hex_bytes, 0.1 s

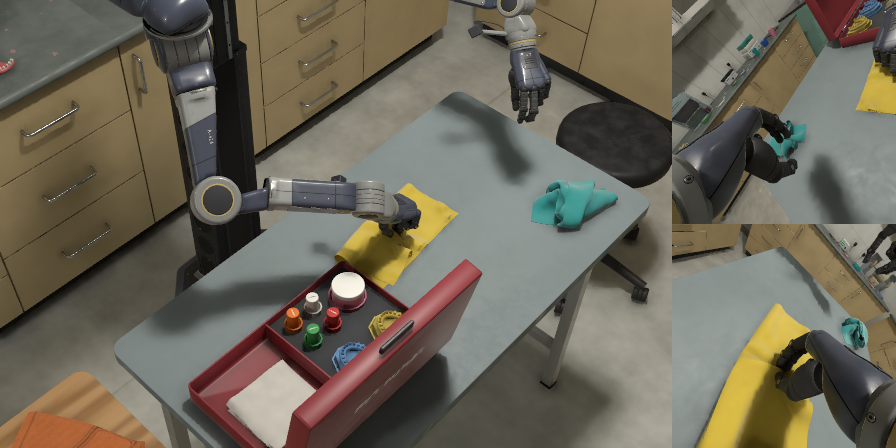R 129 1537 1366, 1 100 1, 64 -1 77, 9, tips 16 39 121, 23 64 124, 6 62 123, -10 40 64, -21 39 58. L 413 1370 1575, 3 99 -14, -23 14 96, 34, tips 15 -22 124, 24 -71 125, 6 -71 125, -10 -40 66, -21 -39 59. Base. Camera 2353, 0 74 67, 100 0 0

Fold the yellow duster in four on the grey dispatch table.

8017F0804800800800FFF8008008008037F38078008008008007FF7F0800800800800800800800800800A5A800800800800800800800800800800800800800800800800800800
